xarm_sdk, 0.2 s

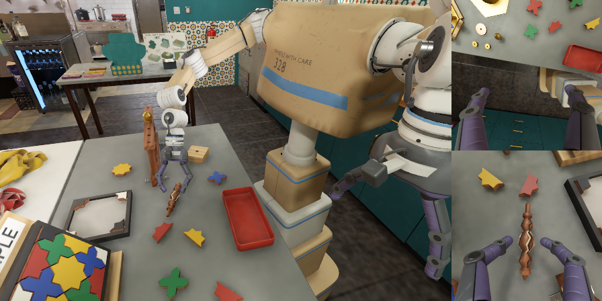R 486 -76 50, 26 42 -87, 85 -53 0, 47, tips 0 -32 146, 0 31 146. L 307 433 321, 0 0 -100, 0 -100 0, 126, tips 0 75 146, 0 -74 147. Base. Camera 607 523 599, -39 -73 -56, -88 47 0
right.set_servo_cartesian([486.1, -76.0, 49.7, 179.9, -29.7, 57.9])
right.set_gripper_position(314)
right.move_thumb(0.0, -32.0, 145.7)
right.move_index(0.0, 31.2, 146.2)
left.set_servo_cartesian([307.1, 432.7, 321.3, 179.9, 0.1, 0.0])
left.set_gripper_position(850)
left.move_thumb(0.0, 74.6, 146.0)
left.move_index(0.0, -74.1, 146.5)
base.move(0.0, 0.0, 0.0)

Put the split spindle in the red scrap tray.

right.set_servo_cartesian([486.6, -76.2, 26.6, 179.7, -30.1, 57.8])
right.move_thumb(0.0, -32.5, 145.7)
right.move_index(0.0, 31.8, 146.2)
left.set_servo_cartesian([306.9, 431.9, 321.5, 180.0, 0.1, 0.0])
